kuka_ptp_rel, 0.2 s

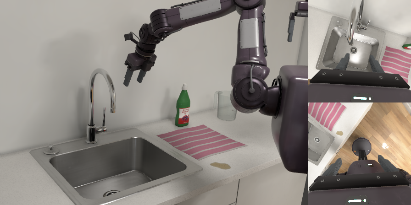R joints 164 8 -126 81 73 108 -55, 306 27 1456, 0 0 -100, 0 -100 0, 110. L joints 153 0 104 108 40 30 18, 340 624 1252, 27 32 -91, 83 -56 4, 60. Torso joints 813. Camera -983 362 1607, 94 13 -31, 15 -99 5

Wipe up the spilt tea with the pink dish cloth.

R: PTP_REL {A1 0.18, A2 0.11, A3 0.02, A4 0.21, A5 0.07, A6 -0.06, A7 0.11}
L: PTP_REL {A1 -2.09, A2 -3.58, A3 4.54, A4 3.97, A5 -1.48, A6 -1.12, A7 6.95}
